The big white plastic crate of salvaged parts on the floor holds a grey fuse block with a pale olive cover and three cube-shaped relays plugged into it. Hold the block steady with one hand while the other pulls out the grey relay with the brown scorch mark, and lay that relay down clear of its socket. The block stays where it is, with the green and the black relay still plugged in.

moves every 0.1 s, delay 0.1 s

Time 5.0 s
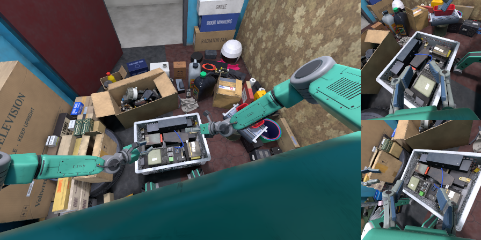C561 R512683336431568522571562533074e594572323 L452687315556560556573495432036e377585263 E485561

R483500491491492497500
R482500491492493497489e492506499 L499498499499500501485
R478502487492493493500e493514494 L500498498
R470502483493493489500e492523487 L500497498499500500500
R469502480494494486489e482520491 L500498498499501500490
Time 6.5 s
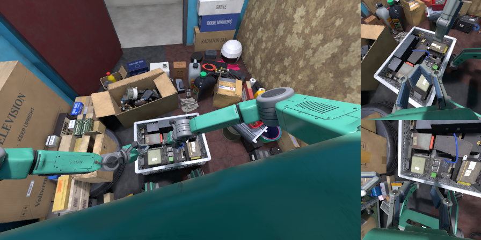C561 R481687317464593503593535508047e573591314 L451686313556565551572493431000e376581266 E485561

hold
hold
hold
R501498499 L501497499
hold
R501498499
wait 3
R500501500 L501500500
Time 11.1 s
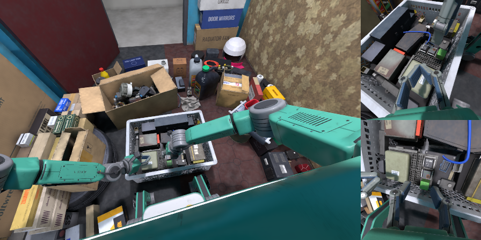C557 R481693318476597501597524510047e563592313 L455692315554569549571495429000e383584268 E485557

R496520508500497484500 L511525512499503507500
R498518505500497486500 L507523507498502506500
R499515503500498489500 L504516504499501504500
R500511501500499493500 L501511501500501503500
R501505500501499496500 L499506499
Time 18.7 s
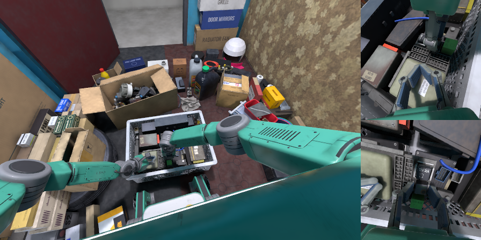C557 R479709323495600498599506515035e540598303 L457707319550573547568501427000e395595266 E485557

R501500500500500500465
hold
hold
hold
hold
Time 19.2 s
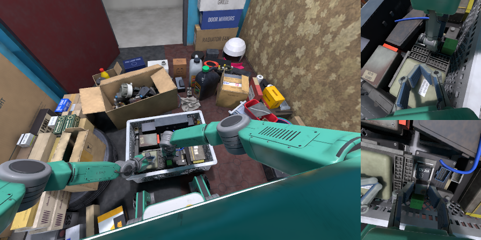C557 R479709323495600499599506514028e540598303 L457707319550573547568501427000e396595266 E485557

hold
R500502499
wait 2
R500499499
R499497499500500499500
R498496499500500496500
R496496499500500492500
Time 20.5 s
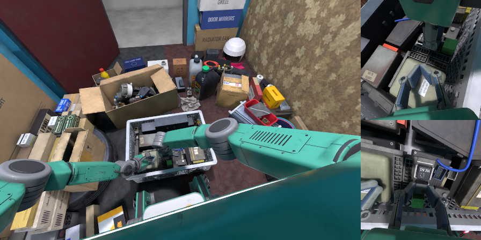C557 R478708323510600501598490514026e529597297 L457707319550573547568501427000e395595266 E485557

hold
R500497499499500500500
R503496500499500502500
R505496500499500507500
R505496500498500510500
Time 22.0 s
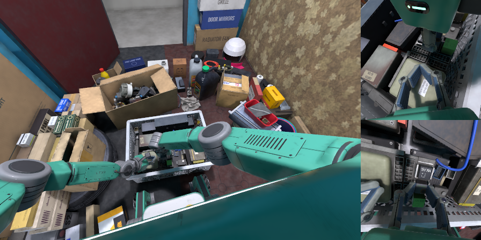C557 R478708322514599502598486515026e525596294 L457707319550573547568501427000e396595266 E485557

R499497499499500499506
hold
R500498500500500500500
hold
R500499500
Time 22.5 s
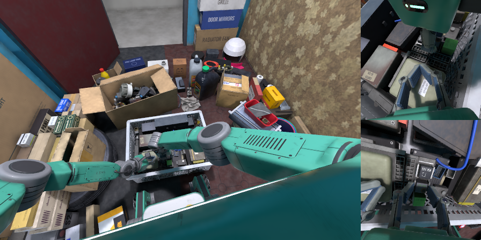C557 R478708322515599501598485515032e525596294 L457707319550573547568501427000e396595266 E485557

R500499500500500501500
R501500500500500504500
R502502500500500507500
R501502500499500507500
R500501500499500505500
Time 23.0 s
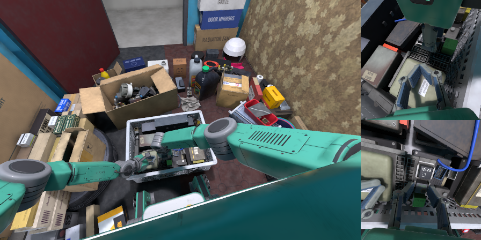C557 R478708322507600501599493515032e531596299 L457707319550573547568501427000e395595266 E485557

hold
hold
hold
R501500500500500500468
hold
hold
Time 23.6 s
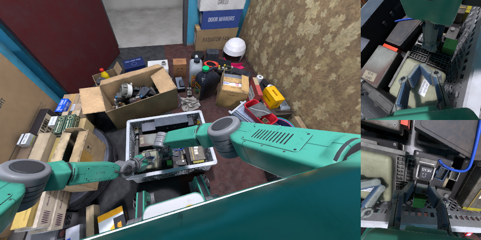C557 R478708322505600501599495515032e533597300 L457707319550573547568501427000e396595266 E485557

hold
hold
hold
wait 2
R501497500500500501500
R504495500499500503500
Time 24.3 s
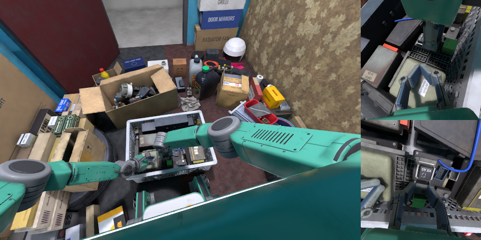C557 R478708322505600501599495515026e534596300 L457707319550573547568501427000e396595266 E485557

R506495501498500509500
R505495500498500512500
R500495500
R494495499499500499500
R492495499500500492500
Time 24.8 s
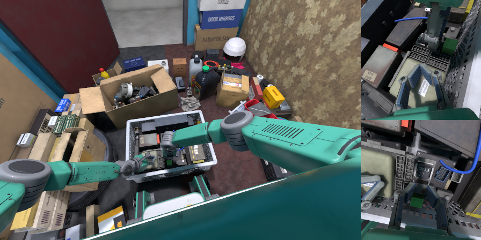C557 R479708322494600500599506515026e542597304 L457707319550573547568501427000e395595266 E485557

R491495499501500489500
R492495499501500492500
hold
hold
R496495499500500502500
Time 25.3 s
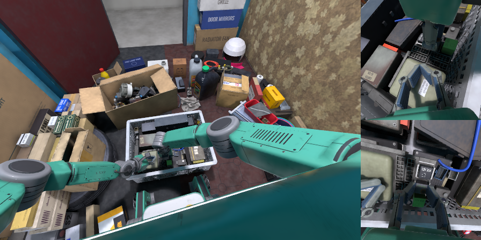C557 R478708322507600501599493515026e532596299 L457707319550573547568501427000e395595266 E485557

hold
hold
R500495500499500502500
R504495500499500505500
R506495501498500510500
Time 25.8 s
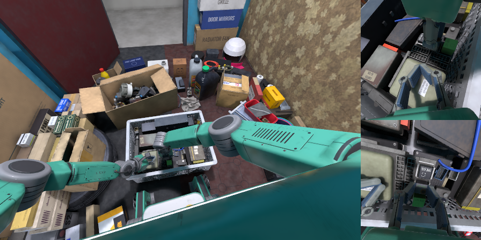C557 R478708322504600501599496515026e534596301 L457707319550573547568501427000e395595266 E485557

R506495501497500513500
R500496500
R495498499500500500500
R493499499501500493500
R496499499502500490500
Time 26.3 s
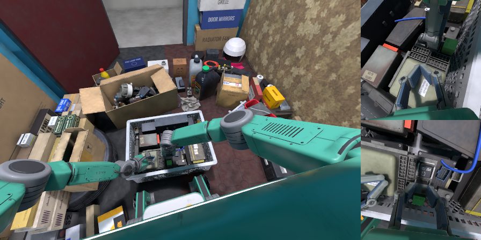C557 R478706322494600499599507515026e543596306 L457707319550573547568501427000e395595266 E485557

R496498499501500493500
hold
hold
R502488500500501504500 L500506495
R508479501499501507500 L501498497
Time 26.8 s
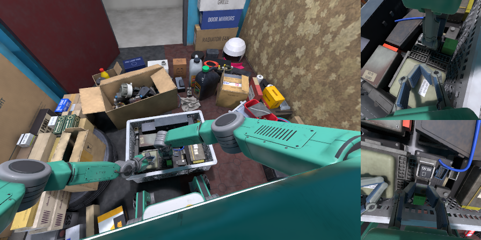C557 R478704322501600501599499515026e539594305 L457707319550573547568501427000e396595267 E485557

R525482506 L501486497498500501500
R541491509 L499473498500500500540
R549497510 L492469492500500500540
R549499510 L487471485499500500540
R549500510e542496506 L485475483500500500540
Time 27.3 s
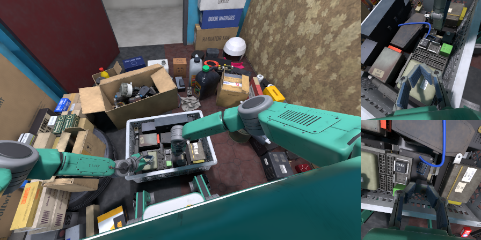C557 R498700326497600500599503514026e562589315 L454695314549574546569500427016e388581274 E485557

R548500510 L486477484500501500540
R543500509 L488481486500501500521
R536499508 L490484490
R525502505 L493489491
R515504503 L495492495
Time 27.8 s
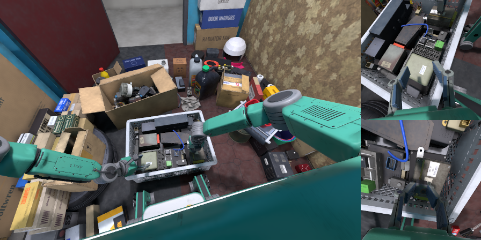C557 R519700330497600500599504514026e579586317 L448686308549574546568500427060e380572275 E485557

R507503501 L498495497
hold
L500499499
R500498500
hold
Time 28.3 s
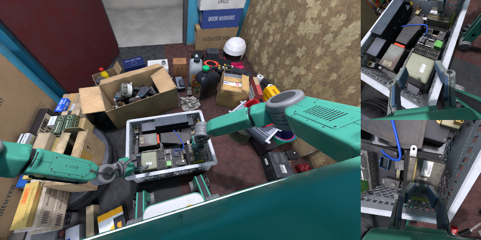C557 R520702330497600500599503514026e580587317 L447685307549574546568500427060e379571275 E485557

hold
L500499500
R500498500
hold
R500498499
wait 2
R500500500
R500501500
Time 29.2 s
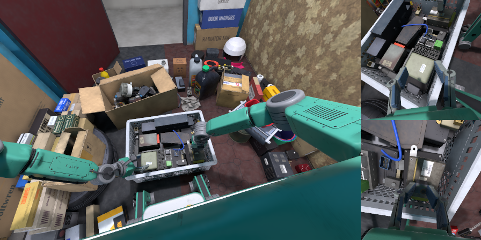C557 R520701330497600500599503514026e580587317 L447685307549574546568500427060e379571275 E485557

R500503500
R500503500 L500499500
R500503499 Le498502497
R500498499
hold
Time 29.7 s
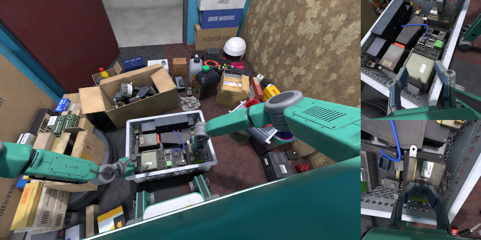C557 R520703331497600499599503514026e579587316 L447685307549574546568500427060e379572275 E485557

hold
R500499500
hold
hold
R501499499500500500524
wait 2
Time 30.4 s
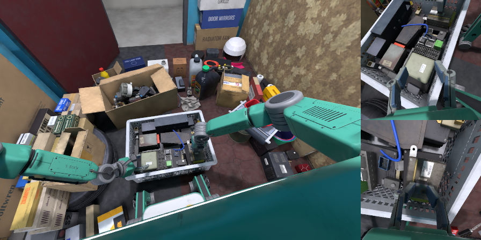C557 R520702331497600499599503514026e579587316 L447685307549574546568500427060e378572274 E485557

hold
R500498500
hold
R500493500
R501481499
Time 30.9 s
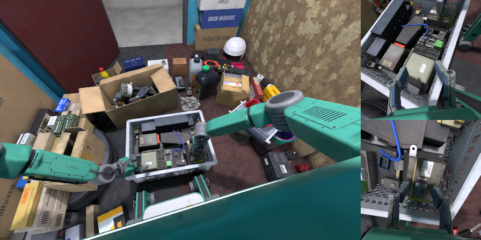C557 R521702330497600499599503514050e579587316 L447685307549574546568500427060e378572274 E485557

R503473499502500503500
R506473497505500508500 L500498499
R508476495508500513500
R509478494509500515500
R509479493509500515500
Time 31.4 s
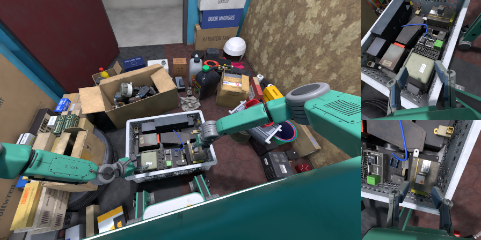C557 R524689329481598510597517515050e598580316 L447685307549574546568500427060e378572274 E485557

R508480493508500514500
R507484494507500512500
R506488496505500509500
R504492497503500506500
R501495499502500503500
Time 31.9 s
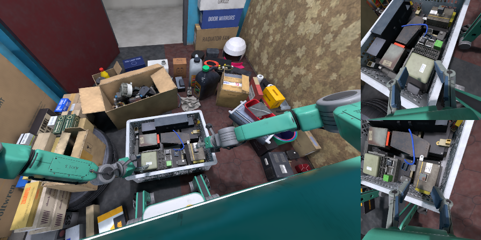C557 R527681327464591520593533518050e611579310 L447685307549574546568500427060e378572274 E485557

hold
hold
hold
hold
hold
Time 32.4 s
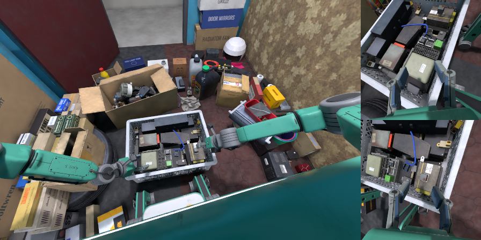C557 R527681326462590521592534518050e613579308 L447685307549574546568500427060e378572274 E485557

hold
hold
hold
hold
hold
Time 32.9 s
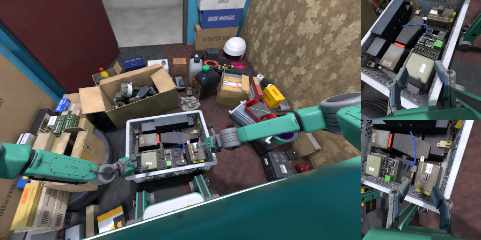C557 R527681326462590521592534518050e613579308 L447685307549574546568500427060e378572274 E485557

done
